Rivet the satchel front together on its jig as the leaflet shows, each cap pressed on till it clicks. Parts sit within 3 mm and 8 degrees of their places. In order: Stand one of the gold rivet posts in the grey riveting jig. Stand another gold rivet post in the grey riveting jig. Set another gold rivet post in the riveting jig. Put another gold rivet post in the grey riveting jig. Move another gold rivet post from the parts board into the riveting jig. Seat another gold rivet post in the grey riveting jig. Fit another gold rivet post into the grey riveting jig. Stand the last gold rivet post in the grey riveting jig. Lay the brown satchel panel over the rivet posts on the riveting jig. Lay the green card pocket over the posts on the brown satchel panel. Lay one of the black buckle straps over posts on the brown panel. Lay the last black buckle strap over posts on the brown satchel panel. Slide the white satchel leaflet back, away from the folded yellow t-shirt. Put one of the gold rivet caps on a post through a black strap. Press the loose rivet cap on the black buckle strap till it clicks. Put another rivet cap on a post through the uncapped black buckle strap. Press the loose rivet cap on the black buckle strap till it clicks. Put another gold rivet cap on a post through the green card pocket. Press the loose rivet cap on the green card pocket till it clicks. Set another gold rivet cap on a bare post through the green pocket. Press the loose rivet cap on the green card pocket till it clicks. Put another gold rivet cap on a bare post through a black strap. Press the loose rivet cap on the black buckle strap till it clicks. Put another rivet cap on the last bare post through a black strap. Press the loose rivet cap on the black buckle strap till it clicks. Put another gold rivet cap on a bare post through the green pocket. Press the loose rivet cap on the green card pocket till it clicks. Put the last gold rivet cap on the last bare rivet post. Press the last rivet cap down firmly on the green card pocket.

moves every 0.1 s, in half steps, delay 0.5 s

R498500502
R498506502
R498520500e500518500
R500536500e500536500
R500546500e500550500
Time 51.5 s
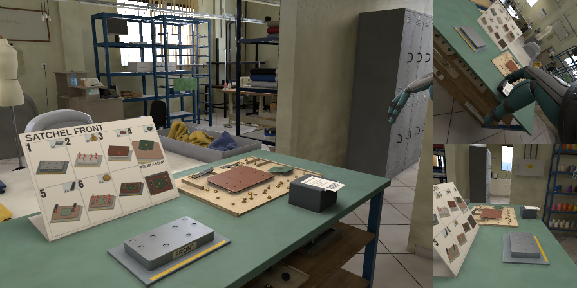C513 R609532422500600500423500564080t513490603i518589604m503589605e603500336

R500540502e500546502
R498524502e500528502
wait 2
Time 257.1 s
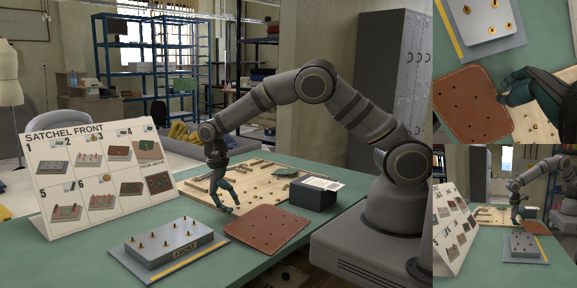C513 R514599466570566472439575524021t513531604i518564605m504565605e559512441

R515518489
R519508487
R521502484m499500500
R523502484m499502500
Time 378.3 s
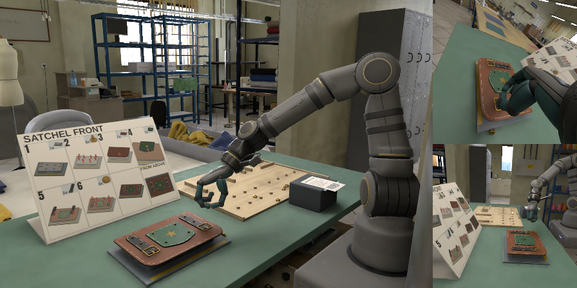C513 R497589436495595470400493494000t515531589i516545591m505536562e591509437

R477500486478538508500
R477500490479538510500
R479502493479540512500e509564626
R480502497479538512500e501578624
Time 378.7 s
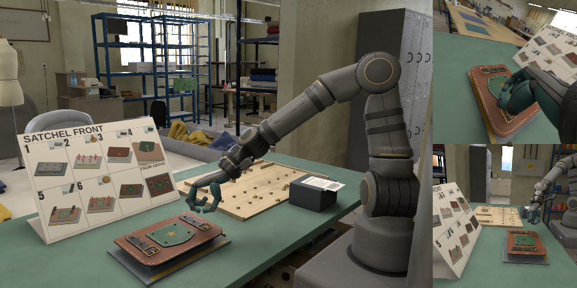C513 R492589430485590459402492519000t515531590i516548592m505536563e591509436

R482500499481538513500
R484500501483538513500
R488500503485532513500
R492500503489524511500
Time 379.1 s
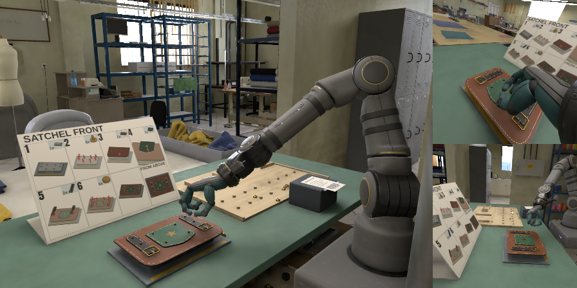C513 R487589427469582452411493546000t515531590i516548592m505536563e592515452

hold
R498500502498506502500
hold
hold
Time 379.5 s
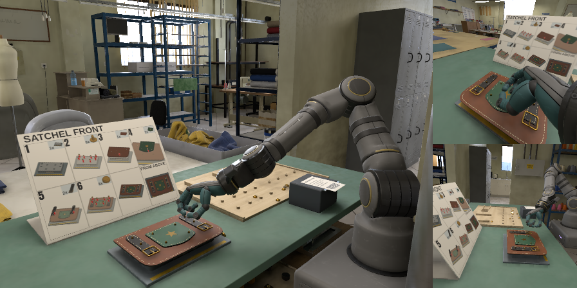C513 R483589426453574451423493564000t515531590i516548592m505536563e591525465

hold
hold
B500497500
B500486500
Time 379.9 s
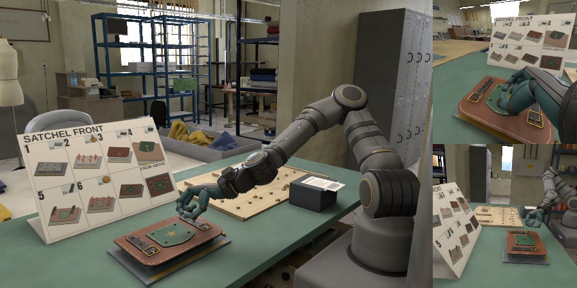C513 R482589427445569453431493572000t515531590i516548592m505536563e589529469

B500470500
B500455500
B500446500
R502498502 B500445500
B500451500
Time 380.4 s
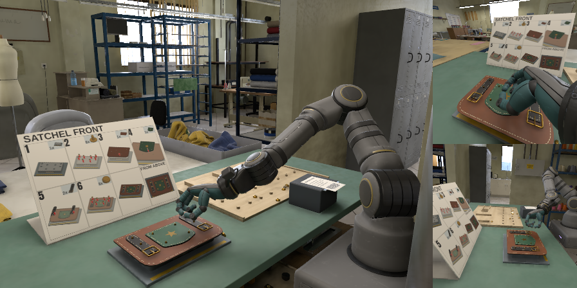C513 R482590427445569454431493572000t515531590i516548592m505536563e589529469

B500463500
B500479500
hold
hold
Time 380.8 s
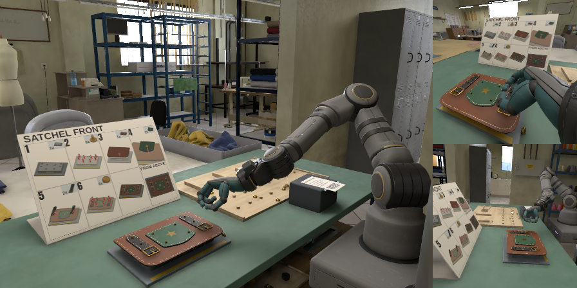C513 R498589442445569453431493572000t515531590i516548592m505536563e605529484

hold
hold
R502502502
R500514502
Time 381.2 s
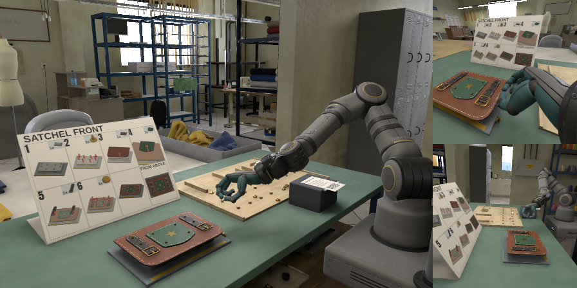C513 R506589450445569453431493572000t515531590i516548592m505536563e612529491

R500530502
R500548502
R500560502
R500554502
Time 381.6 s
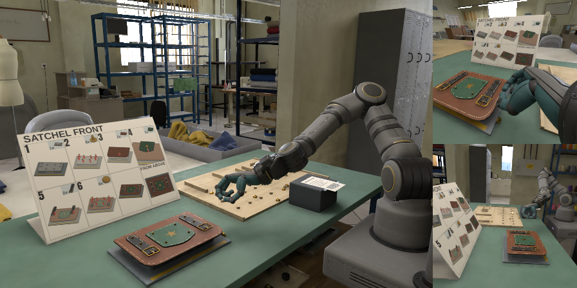C513 R505589449445569453431493572000t515531590i516548592m505536563e612529491

R500540502
R500522502
hold
hold
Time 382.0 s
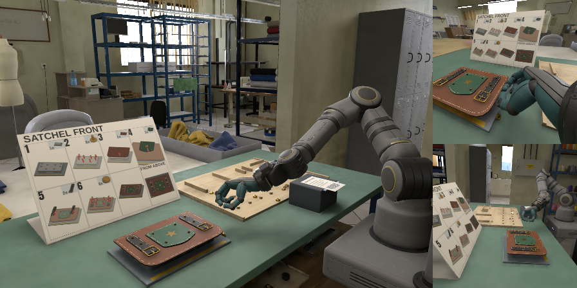C513 R505595449445569453431493572000t515531590i516548592m505536563e610532493

R500498500
hold
hold
hold
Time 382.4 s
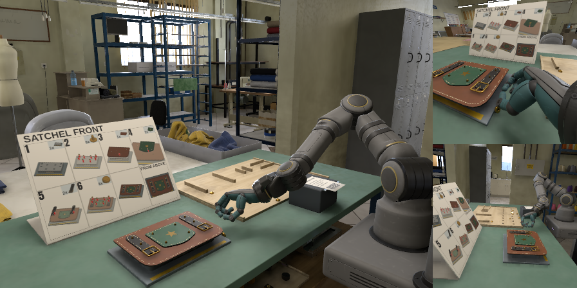C513 R505602449445569453431493572000t515531590i516548592m505536563e606538496

hold
hold
R502498504
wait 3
R499506492t500502500i500497499
R499514484t500504500i500495499
R496522476t500504500e470526506
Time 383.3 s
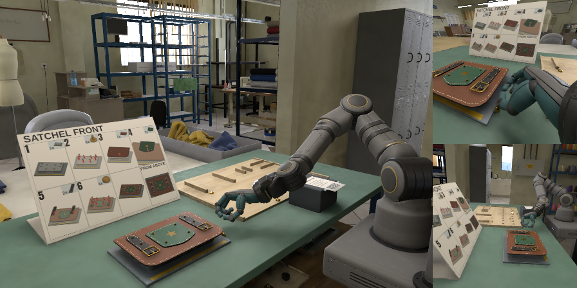C513 R505602449445569454431493572000t515531590i516548592m505536563e606538496

R494528476t500502500i500499500
R491530481t500502499i500498499m500500499
R491530487t501503498i501496498m500500497
R493526492
R496520496m500500497
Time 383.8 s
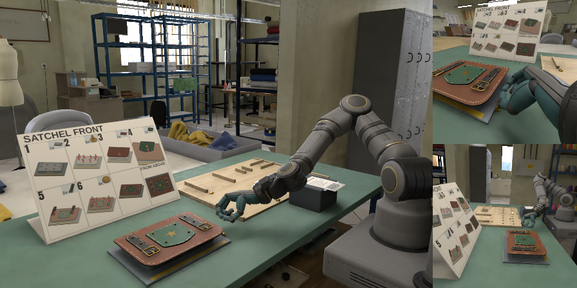C513 R505603448445569453431493572000t515533590i516545592m505536563e605539496

R500512500t500503498m500500497
R506504506
R511500509m500500497
R511498511
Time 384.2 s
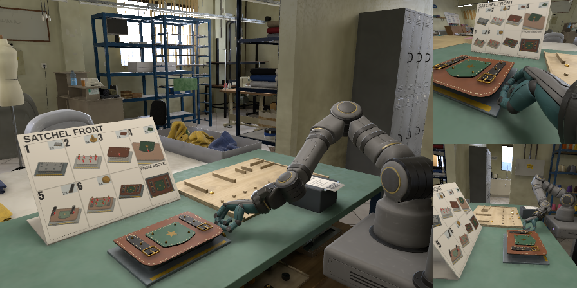C513 R504608444445569453431493572000t515535590i516544592m506536561e599544497

R509500511m500500498
R509500509m500501498
R511500509
R511496509
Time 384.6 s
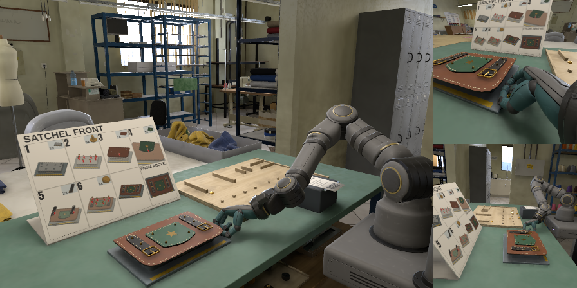C513 R504611444445569453431493572000t515535590i516543591m506537558e598546498

R509486509
R507474512
R507462520
R508458528e542468493
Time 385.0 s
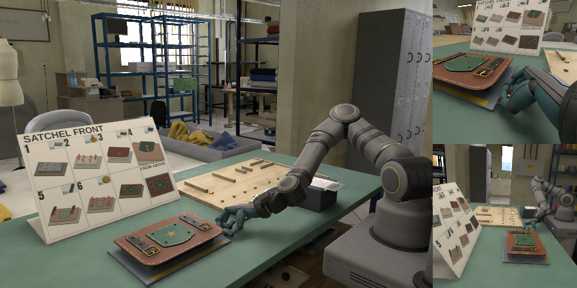C513 R505611446445569453431493572000t515535590i516543591m506537555e600546498

R508464529e540474493
R506474524e530484496
R503484514
hold
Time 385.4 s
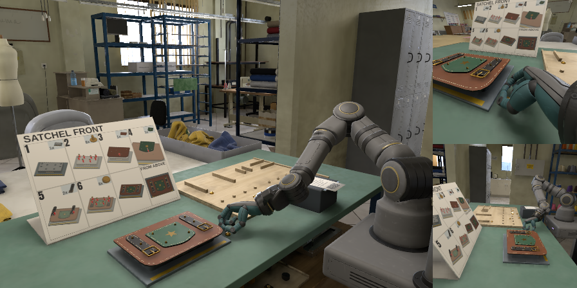C513 R507609447445569453431493572000t515535590i516543591m506538554e603544498

hold
hold
hold
hold
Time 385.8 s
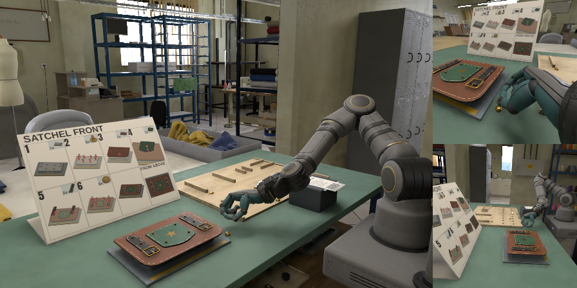C513 R508603452445569454431493572000t515535590i516543591m506538554e610538497

hold
R500500500506500494500t500502499i500498499
R502500500513502487500t500496500i499504499m500499503
R502500498523502478500t499490501i498511500m500499506
R504500496526502474500t499489501i498512501m500499507
R504500496528502470500i499509501
R504500498530504470500t500496500e470440422
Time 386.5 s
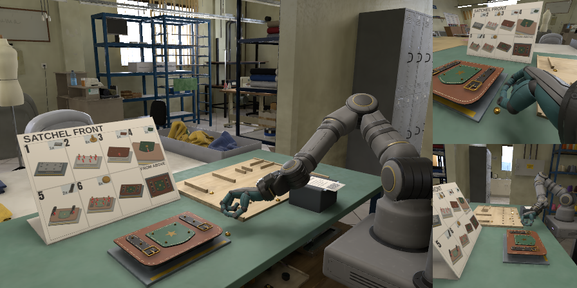C513 R508602453445569454431493572000t515535590i516543591m506538554e611538497

R504500496530504468500
R504500496530504468500
R504502496530502468500m500500501
R504502496530502470500
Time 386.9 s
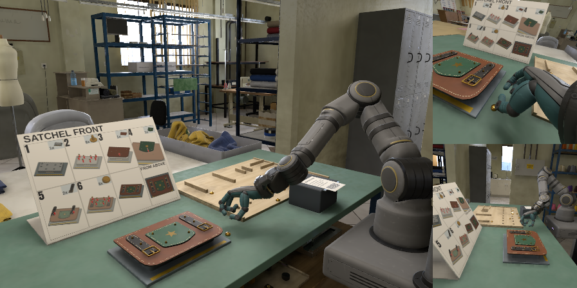C513 R509603452456583466431493572009t514524591i514555592m506536561e606525485

R504502496530502470500
R504502496528504470500
R504504496524504474500
R504502498517502481500
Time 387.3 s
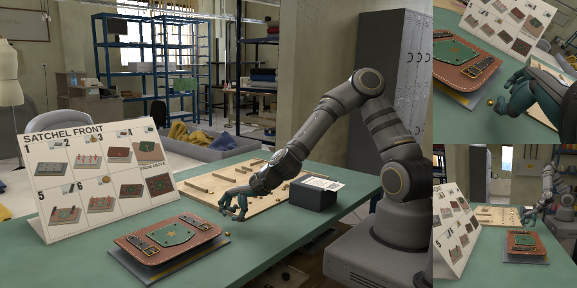C513 R510604452471594481431493572011t514523591i514557592m506536562e602519476

hold
R502500502504500496500
hold
hold
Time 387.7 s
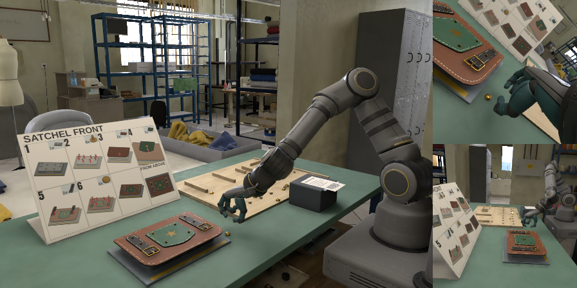C513 R511604452489599499431493572011t514523591i514557592m506536563e595518471

hold
hold
hold
hold
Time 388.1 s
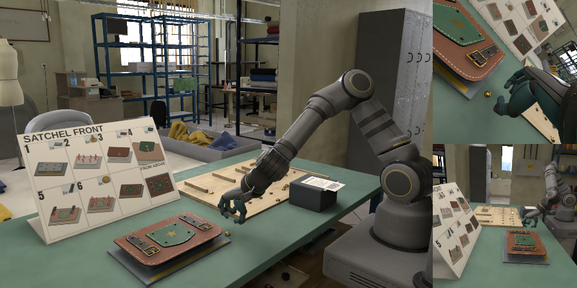C513 R512605452495600505431493572011t514523591i514557592m506536563e591520469

hold
hold
R496512496
R489526491
R485538487
R487540489
R492534495
R496522498
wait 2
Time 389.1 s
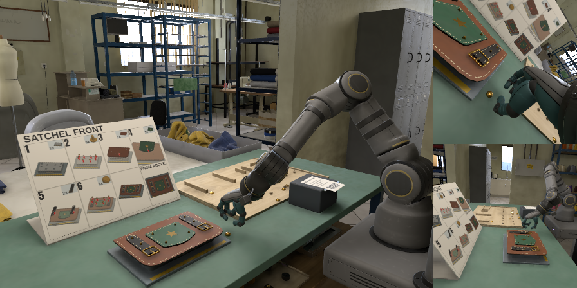C513 R511607451495600505431493572011t514523591i514557592m506536563e589521469

R502500502
hold
hold
Rt501505500i501495500
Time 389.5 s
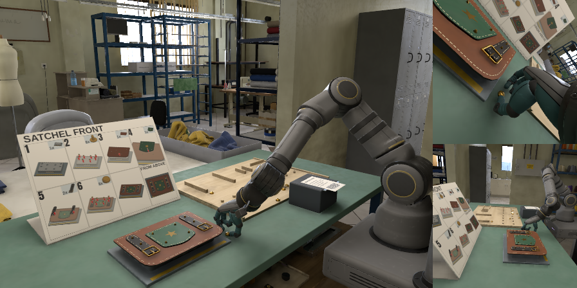C513 R509613449495600505431493572011t514523591i514557592m506536563e584525470

hold
Ri500495500
Rt500502500i500495500
Ri501495500
Rt499498500i500499500
Rt500500498i500498498m500500499
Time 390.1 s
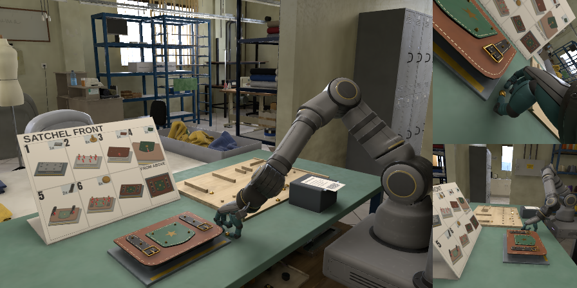C513 R509614449495600505431493572009t514524591i515556592m506536563e584525470

Rt500502498i500497498m500500497
Ri501497498
Rt501504499i501496498m500500497
Rm500500497
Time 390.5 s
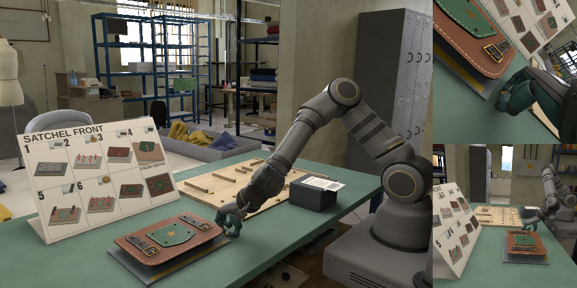C513 R509613449495600505431493572003t515527591i515550592m506536563e584525470

hold
Rm500500497
Ri500496499
hold
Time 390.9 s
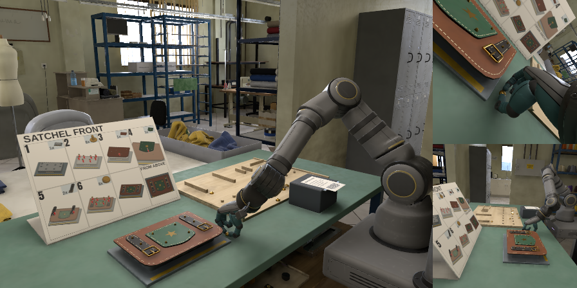C513 R509613449495600505431493572003t514526590i515549591m506536560e584525470

Rm500501498
R502494502
R502482504
R504466504500492500500e524484504
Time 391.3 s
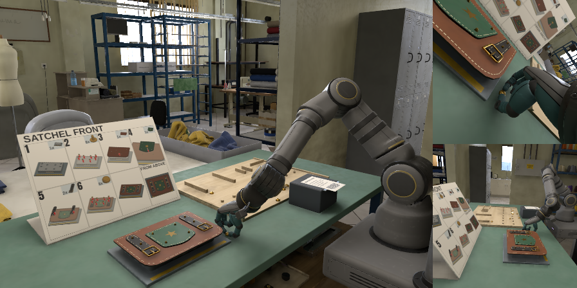C513 R509613449495600505431493572003t515527590i516549591m506536556e584525470

R504456504500478500500
R504454506500466500500
R504458506500458500500
R502462504500456500500
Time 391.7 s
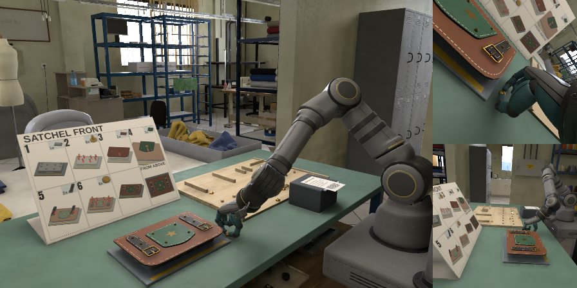C513 R509613449495600505431493572004t515526590i515548592m506537554e584525470

R502466502500456500500
R498470502500456500500
R496474500498456500500
R492478501498456500500
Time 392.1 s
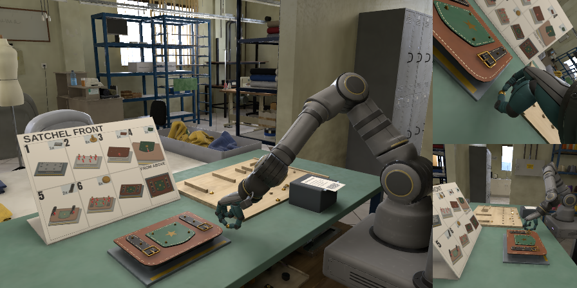C513 R510606450495600504421493562004t515526590i515549592m506537554e593520471

R490482501498456500500e519520541
R488486501500456500500e513528547
R486488501500456500500
R486490499500456502500
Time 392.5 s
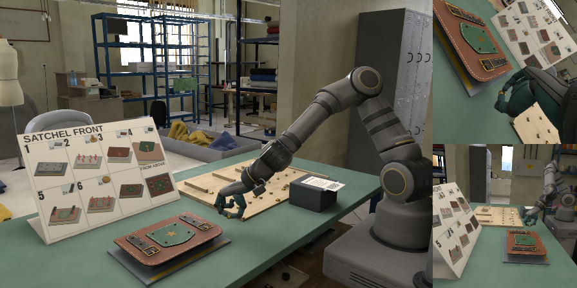C513 R510600450494600503408493538004t515526590i515548592m506537554e600518473

R484494499500456500500
R484494499500456500500
R484494497498454500500
R486494497498460500500
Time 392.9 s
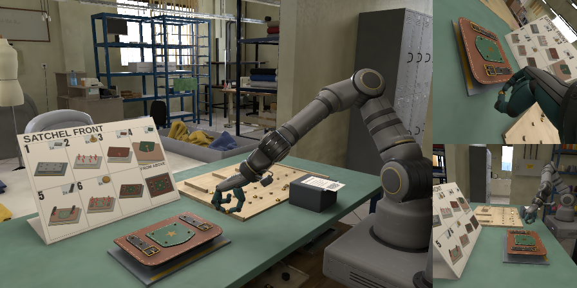C513 R508597450494600501401493515004t515526590i515548592m506537554e603520479

R490496499500468500500
R494498500500480500500
hold
R500498500
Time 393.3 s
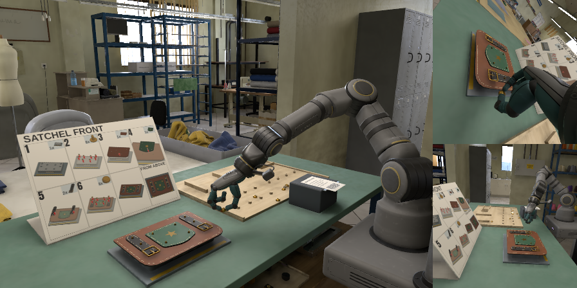C513 R505596449493600499401493488004t515526590i515548592m506537554e602528487

R500498500
hold
Rt499504498i501496497
R498488500500506500500
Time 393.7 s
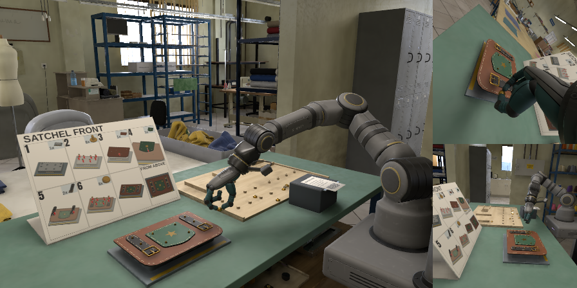C513 R503595449494600498406493467004t515526590i515548592m506537554e600537494

R496468496500514500500
R491444493500524500500
R489422489500532500500
R489420489500534500500
R491434489502528500500
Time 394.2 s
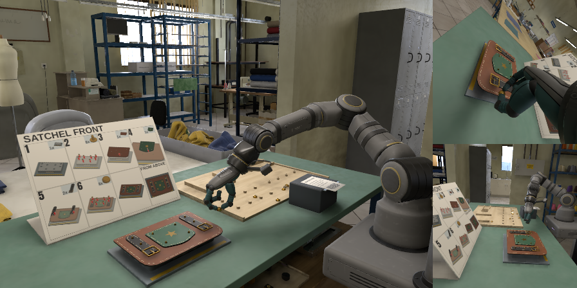C513 R503595448494600497406493466004t515526590i515548592m506537554e600538494

R494458494500518500500
hold
R500492502
hold
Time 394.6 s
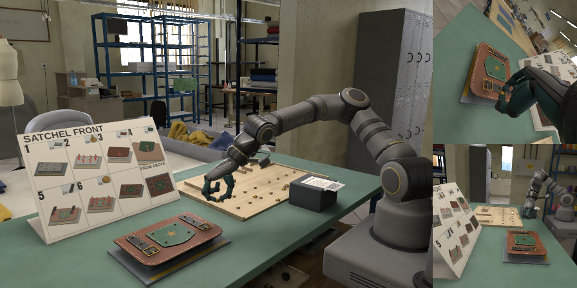C513 R502587447494600498403493478004t514526590i515548591m506537554e600532490

hold
hold
R500498500496506500500
R498498500490514499500
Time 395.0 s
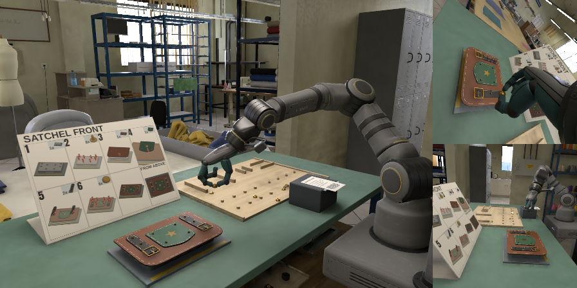C513 R500578446493600499401493491004t514526590i515548591m506537554e600526485

R496496498482522499500
R496496498478526498500
R496494498476528498500
R498494498474528498500
R498494498474528498500
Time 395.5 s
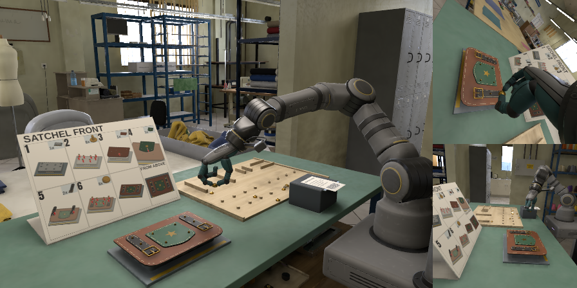C513 R500577446493600498401493492004t514526590i515548591m506537554e600526485

R498494498476526498500
R498494498480522497500
R498496498486516499500
hold
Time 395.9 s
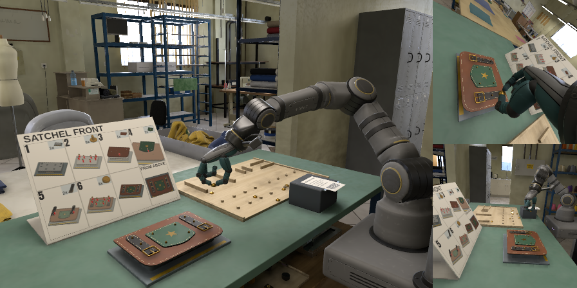C513 R499577445494599487400495508004t514526590i515548591m506537554e600525484

hold
hold
R490508507504506498500t501504498i500497499
R481520513510514497500
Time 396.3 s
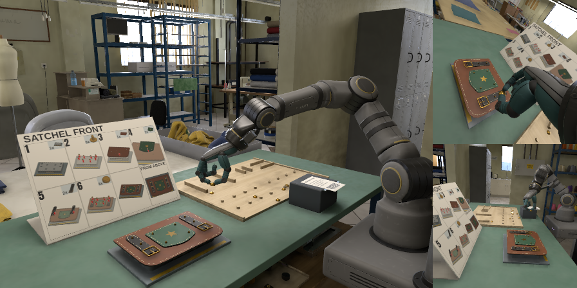C513 R499576444492596474403498524004t514526590i515548591m506537554e601524483

R467532520518520495500
R462540525522524494500
R456542527526528494500
R454546529526530494500
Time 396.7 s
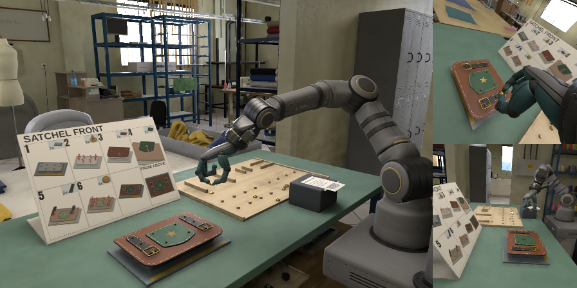C513 R499576444491595471404499528004t514526590i515548591m506537554e601524482

R454546527526530496500
R454548527526528496500
R460552527522522496500
R468554524516516497500t501505498i501496498
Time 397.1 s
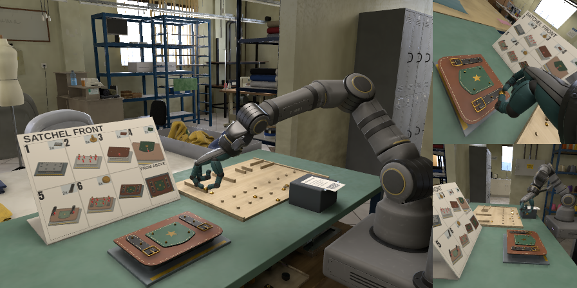C513 R494581447491598480407500537004t514526590i515549592m506537554e595523477

R479548520
R489534513
R495518508
hold
